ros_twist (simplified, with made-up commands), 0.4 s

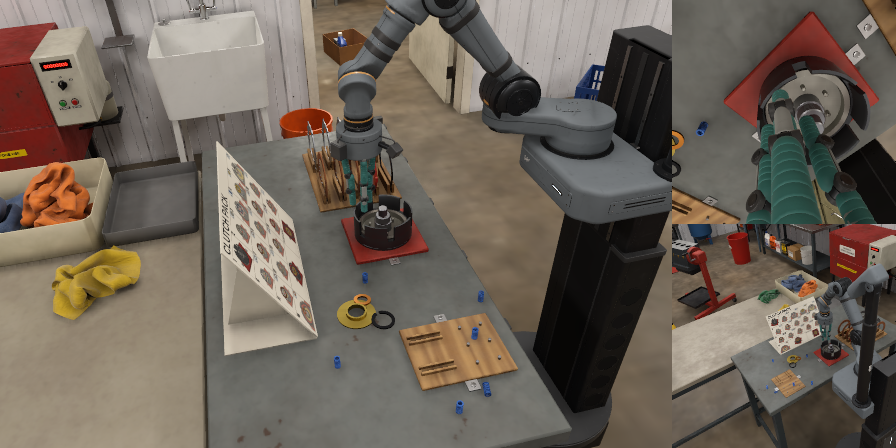R 532 -91 1004, 0 0 -100, -2 -100 0, 30. Base. Camera 771 960 1753, -13 -79 -60, -98 21 -6

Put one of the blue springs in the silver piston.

twist: {linear: {x: 0.052, y: 0.237, z: -0.046}, angular: {x: 0.00, y: -0.01, z: 0.00}}
gripper: {position: 0.031}
cmd_vel: {linear: {x: 0.000, y: 0.000}, angular: {z: 0.000}}
